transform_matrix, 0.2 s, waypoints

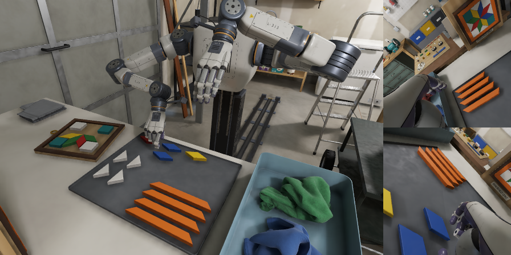R 454 -110 50, 0 1 -100, 94 33 0, 30, tips 16 15 107, 16 78 107, 6 44 74, -10 40 66, -21 39 60. L 525 112 359, 0 0 -100, -100 0 0, 96, tips 15 12 123, 21 -106 124, 4 -106 125, -13 -107 122, -28 -104 102. Base. Camera 1102 347 608, -77 -37 -52, -45 89 3
right matrix: -0.332 0.943 -0.002 0.454 0.943 0.332 0.011 -0.110 0.011 0.002 -1.000 0.050; gripper: 0.030; thumb: 0.016 0.015 0.107; index: 0.016 0.078 0.107; middle: 0.006 0.044 0.074; ring: -0.010 0.040 0.066; little: -0.021 0.039 0.060
left matrix: 0.000 -1.000 -0.001 0.525 -1.000 0.000 0.000 0.112 0.000 0.001 -1.000 0.359; gripper: 0.096; thumb: 0.015 0.012 0.123; index: 0.021 -0.106 0.124; middle: 0.004 -0.106 0.125; ring: -0.013 -0.107 0.122; little: -0.028 -0.104 0.102
base: 0.000 0.000 0.000

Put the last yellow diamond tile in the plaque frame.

right matrix: -0.358 0.934 -0.006 0.426 0.934 0.358 0.005 -0.012 0.007 -0.003 -1.000 0.046; thumb: 0.016 0.015 0.108; index: 0.016 0.078 0.108; middle: 0.006 0.044 0.073; ring: -0.010 0.040 0.065
left matrix: 0.000 -1.000 0.000 0.525 -1.000 0.000 -0.001 0.113 0.001 0.000 -1.000 0.359
